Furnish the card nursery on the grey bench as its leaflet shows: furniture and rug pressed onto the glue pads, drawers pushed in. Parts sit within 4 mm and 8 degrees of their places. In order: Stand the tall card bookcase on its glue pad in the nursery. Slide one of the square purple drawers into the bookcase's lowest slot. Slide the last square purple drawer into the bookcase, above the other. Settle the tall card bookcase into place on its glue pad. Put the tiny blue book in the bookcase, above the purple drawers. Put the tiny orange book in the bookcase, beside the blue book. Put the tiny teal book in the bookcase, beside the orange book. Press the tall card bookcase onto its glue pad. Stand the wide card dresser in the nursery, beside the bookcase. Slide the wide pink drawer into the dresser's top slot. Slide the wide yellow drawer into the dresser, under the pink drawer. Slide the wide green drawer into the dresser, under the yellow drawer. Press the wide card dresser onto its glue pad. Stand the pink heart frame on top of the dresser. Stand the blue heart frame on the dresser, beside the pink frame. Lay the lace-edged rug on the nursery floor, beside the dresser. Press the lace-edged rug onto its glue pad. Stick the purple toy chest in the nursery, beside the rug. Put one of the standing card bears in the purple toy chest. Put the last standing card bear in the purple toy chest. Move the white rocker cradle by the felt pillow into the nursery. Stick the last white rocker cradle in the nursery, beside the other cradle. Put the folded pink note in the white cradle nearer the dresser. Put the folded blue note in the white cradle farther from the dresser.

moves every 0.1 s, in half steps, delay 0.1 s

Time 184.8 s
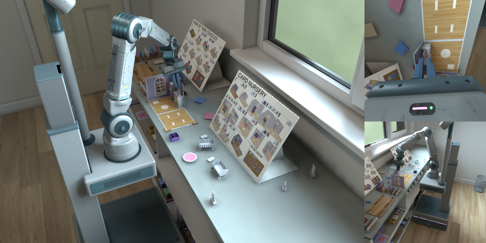C536 R487716636513599505413514453007e446616564

R501424498489446499500
R500410500487434498531
R500404500487430496500
R503412499487432494500
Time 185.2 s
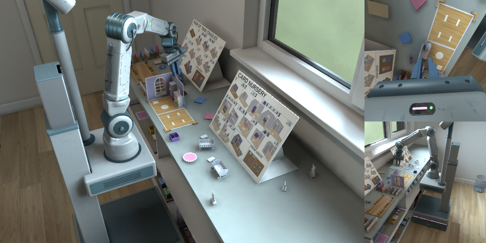C536 R487699636514599503440510421038e441615560

R504446500489440495500
R504488500490446493500
R506538501491442491500
R504576500492434489500
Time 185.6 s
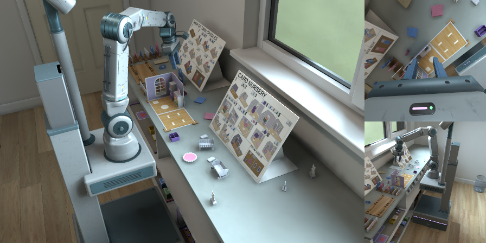C536 R488695636519598502481506402038e439614559

R504594500493432488500
R502592501495432488500e526506506
R499576502496444489500
R502556501499460493500
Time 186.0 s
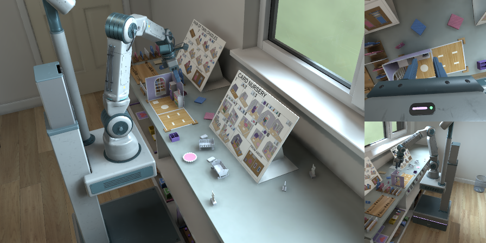C536 R489714636525597508529500404038e444615560

R496528503500478496500
hold
R500500500
hold
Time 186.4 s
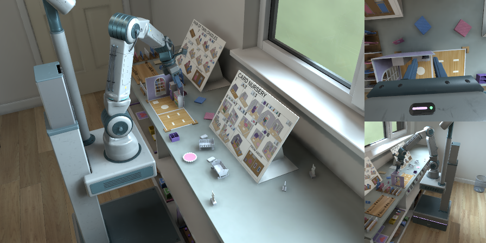C536 R489718637526596510538500408038e445616561

hold
hold
R501514498
R501528498
R500534500502498501500
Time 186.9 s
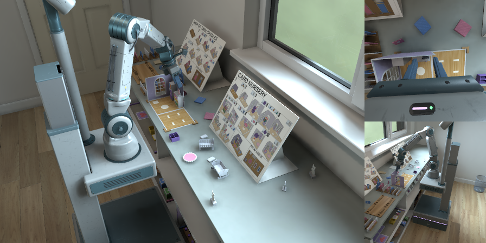C536 R489720637526596510538500407038e447616562

R500530500
R500526500
R500518500
R498510499
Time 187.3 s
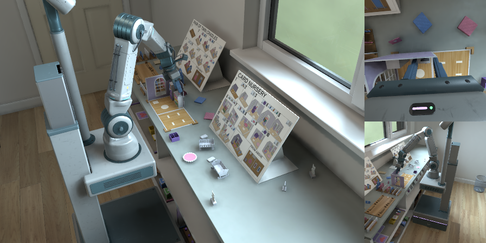C536 R489726637525596511539500408038e450617564

hold
R500500500
R500498500500500500480
hold
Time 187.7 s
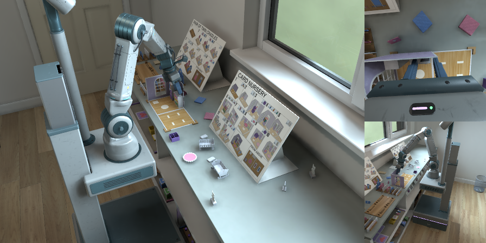C536 R489727637526596511539500408038e450617564

hold
hold
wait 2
R500482500
R498466504
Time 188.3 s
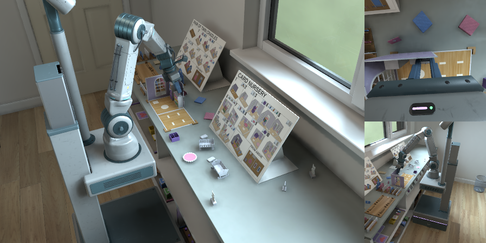C536 R489726637526596511539500408021e449617563

R491472513
R481492524
R479506530
R480508526503502499500
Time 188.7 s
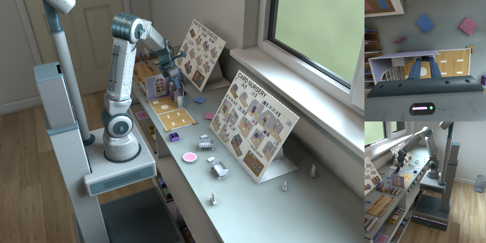C536 R485723641526596511539500408021e448617565

R488506514
R496502504500500500500
hold
hold
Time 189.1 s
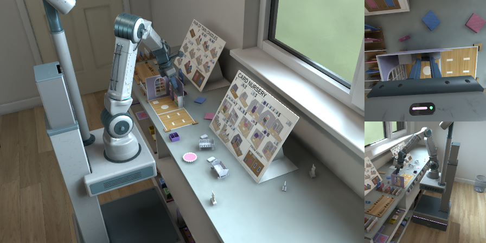C536 R484723643526596512538501408021e449618566

R506508501
R512516504501498503500
R510518503
R504514502
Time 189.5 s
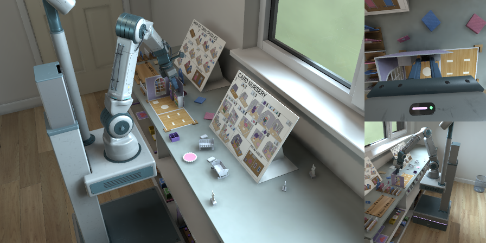C536 R486726644525596512539502408021e452619567

hold
hold
hold
R501500498500500500510
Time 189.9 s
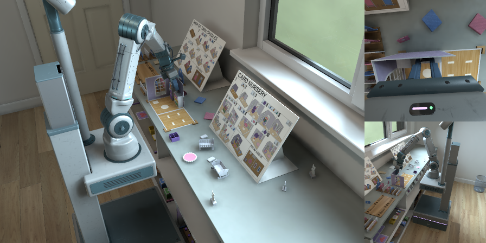C536 R485727644525596512539502408021e452619568

R501500498500500500506
hold
hold
hold
hold
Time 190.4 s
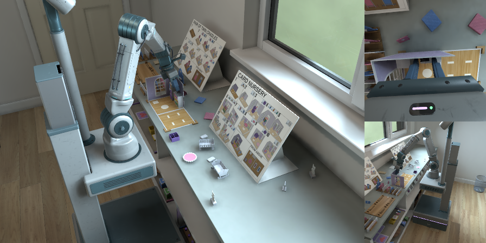C536 R486727644525596512539502408031e452619568

hold
hold
R498492499
R495478497
R491468496
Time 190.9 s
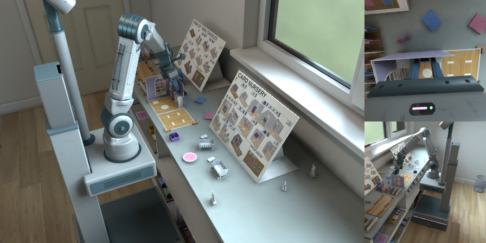C536 R485726644525596512539502408027e451618566

R491464496
R492470498
hold
hold
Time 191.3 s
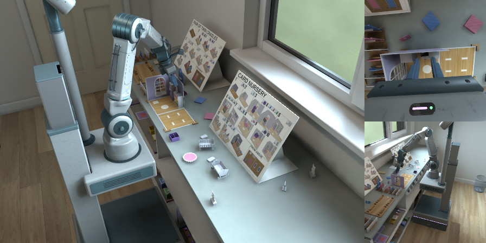C536 R483719643525596512539502408027e446617564

hold
R509500478500496500497
R519500452499492502500
R529498427498490504500
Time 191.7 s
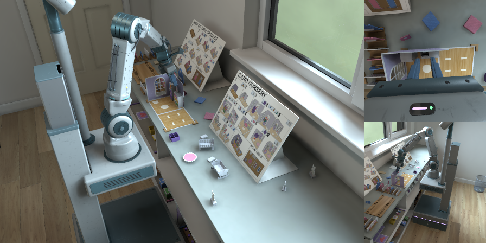C536 R485719640524596513541502409024e444616561

R534500412497486505500
R539500403497484505500
R541500400497484505500
R541500400496484504500
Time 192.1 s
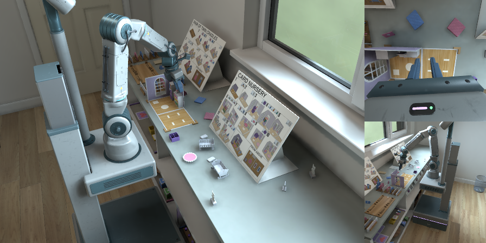C536 R494719618519597513551502414024e435613554

R541500400496484504500
R541500400496484504500
R542500398496484504500
R541500400496482504500
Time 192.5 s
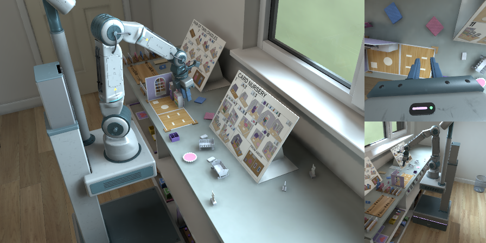C536 R503719596514598513561501421024e431613551

R541500400496482504500
R541500400496484503500
R542500398496484503500
R542500400496484504500
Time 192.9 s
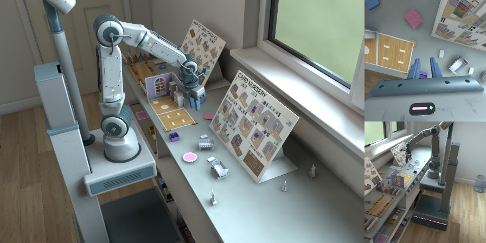C536 R511719576510599512569501428024e435613549

R542502400494484504500
R542502398495484502500
R542500398495484502500
R543500399494484504500
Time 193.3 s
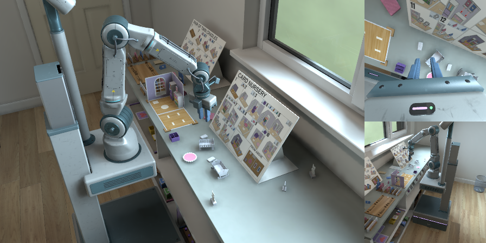C536 R520719554506599510578501437024e443614544

R543500399494484504500e545512464
R543500399495484502500
R543500399495484502500
R548504403495484502500
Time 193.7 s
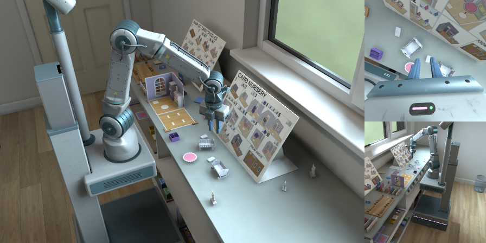C536 R529719532503600506585501447024e453617537

R554506404495486502500
R560510409497488501500
R567514415497488501500
R575520421496490500500
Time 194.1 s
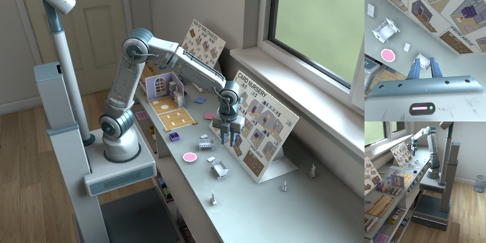C536 R542721511501600504590501456024e466624527

R580522428496492500500
R585526437496492500500
R590530444
R593532452498496499500
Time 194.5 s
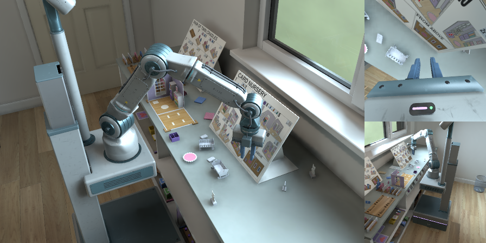C536 R559726496500600501593501462024e483637518

R595534456498496499500
R595534457498496499500
R588532461
R571524470
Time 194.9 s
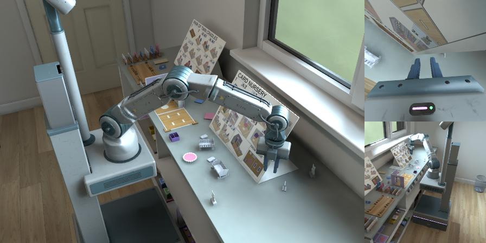C536 R579733486499600501594501465024e500658512

R550516480499498497500
R525508490
hold
hold
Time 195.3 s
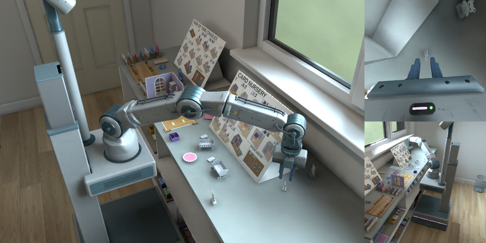C536 R588736482500600500594500466024e505669511

hold
R502500501
R502510501
R500530500499502502500
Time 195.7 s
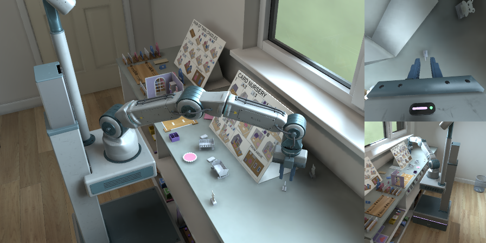C536 R588736482500600500594500466024e505669511

R500542500
R500538500
R500522500
hold
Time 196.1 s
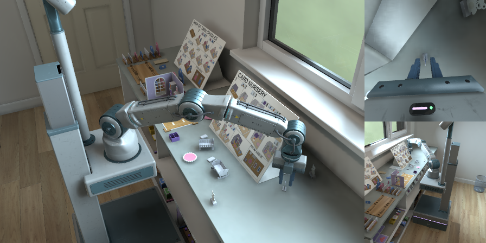C536 R588744482499600500594501465024e506671511

hold
R500500500501500498496
hold
R500500500500500500496
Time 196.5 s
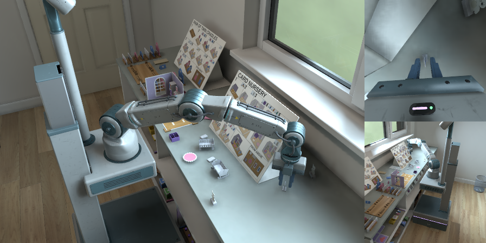C536 R588745482500600500594500465020e506671510

hold
R499500502500500500496
hold
R500498500500500500497
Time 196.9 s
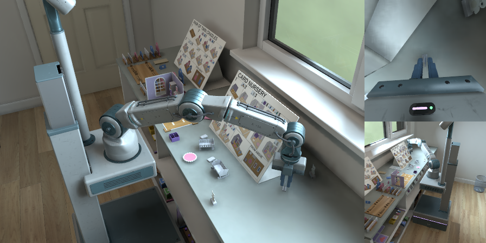C536 R588745482500600500594500465012e506671511

hold
R500500500500500500497
hold
R500500500500500500497
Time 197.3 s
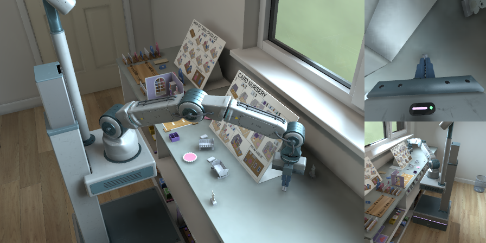C536 R588745482500600500594500465002e506671511

hold
hold
R498476499500500500505
R493452496500502500500
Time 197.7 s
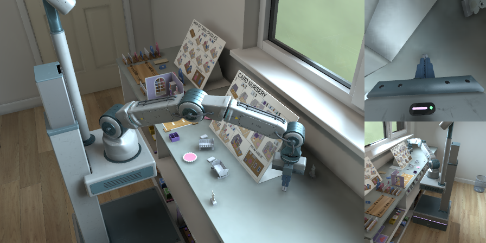C536 R588744482500600500594500465001e506670511

R473428491500506500500
R453422492499510502500
R438430516499520502500
R432450551501530503500
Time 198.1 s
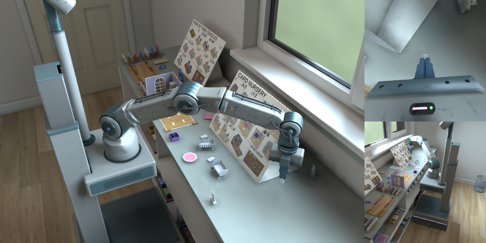C536 R581729481500600500591500459001e497655512

R434470575501536503500
R438482581501538503500
R442492585503538504500
R446496587503538504500
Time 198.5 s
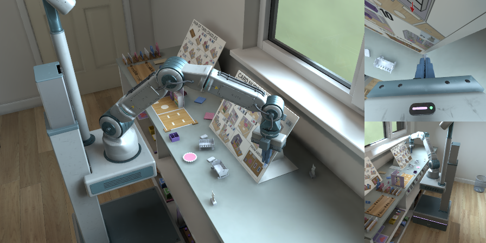C536 R567723497499600501577502437001e486638522

R447498590501538503500
R447498590501538503500
R447500590503538504500
R448500588504538502500
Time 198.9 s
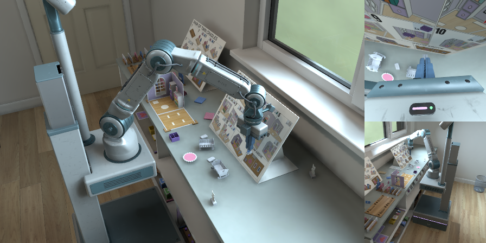C536 R555723517498600503556503417001e477629533

R448500588502536501500
R447498590502536501500
R449500589503538504500
R449500589504538502500
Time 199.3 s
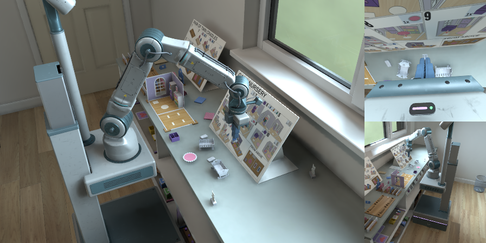C536 R544723536498600505531505405001e467622541

R449500589502538501500
R447498590502538501500
R447500590504538502500
R448500588504538502500
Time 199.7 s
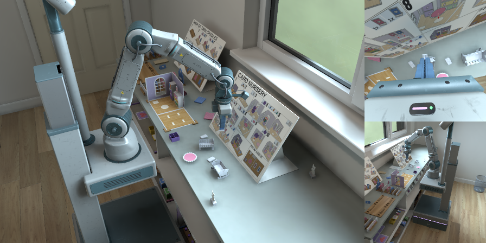C536 R533723556500600507502507400001e457618548

R449498589502538501500
R449498589503538499500
R450500587503538499500
R450500587503538499500
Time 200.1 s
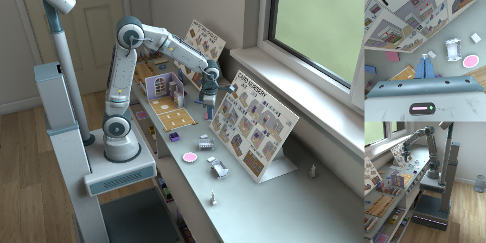C536 R522723575502600509474509404001e449616552

R449500589503536499500
R448500588502536501500
R450500587503538499500
R450500587503538499500
